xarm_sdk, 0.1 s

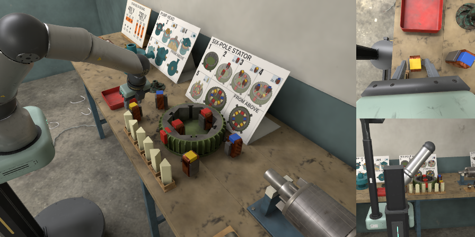R 474 -41 92, -6 42 -91, 99 15 0, 50. Camera 222 -854 656, 39 68 -62, 86 -52 -3
arm.set_servo_cartesian([473.7, -41.3, 92.2, -179.9, -25.0, 98.4])
arm.set_gripper_position(384)

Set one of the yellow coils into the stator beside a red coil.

arm.set_servo_cartesian([473.5, -40.7, 84.8, -180.1, -24.9, 98.4])
